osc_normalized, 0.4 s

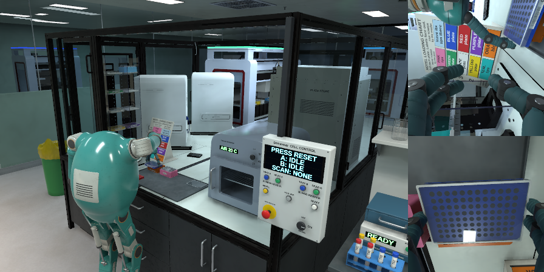R 573 29 70, 0 0 -100, 33 94 0, 123, tips 0 -72 146, 12 69 147, -12 69 146. L 505 149 148, 97 -17 -16, -16 -2 -99, 30, tips 0 24 145, 12 -23 147, -12 -23 147. Base. Camera -1442 -1201 938, 90 35 -26, 37 -93 1

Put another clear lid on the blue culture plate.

[0.000, 0.000, 0.000, 0.000, 0.000, 0.000, -0.72, 0.000, 0.000, 0.000, 0.000, 0.000, 0.000, 0.000, 0.000, 0.000, -0.050, -0.351, -0.256, 0.000, 0.075, -0.443, 0.52, 0.000, 0.000, 0.000, 0.000, 0.000, 0.000, 0.000, 0.000, 0.000, 0.000, 0.000, 0.000]
